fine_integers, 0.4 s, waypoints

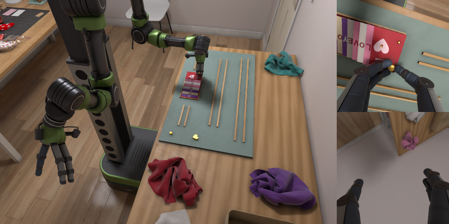R 119 -688 355, 16 -74 -65, 90 -16 41, 126, tips 0 -75 146, 12 74 147, -12 74 147. L 418 205 71, 0 0 -100, -17 98 0, 5, tips 0 11 144, 12 -10 145, -12 -11 146. Base. Camera 547 -933 985, -19 64 -74, 97 24 -4
11945,-68787,35473,19015,13238,-4082,12610,0,-7485,14559,1151,7363,14674,-1151,7363,14674,41800,20525,7097,-2720,31259,58,496,0,1143,14437,1152,-1009,14547,-1152,-1116,14633,0,0,0

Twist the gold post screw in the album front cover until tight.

11898,-68776,35491,19014,13234,-4078,12610,0,-7483,14560,1151,7360,14675,-1152,7360,14675,41953,20429,7034,11582,29202,-29,0,0,411,14117,1152,-502,14345,-1152,-308,14351,-5,-6,-3
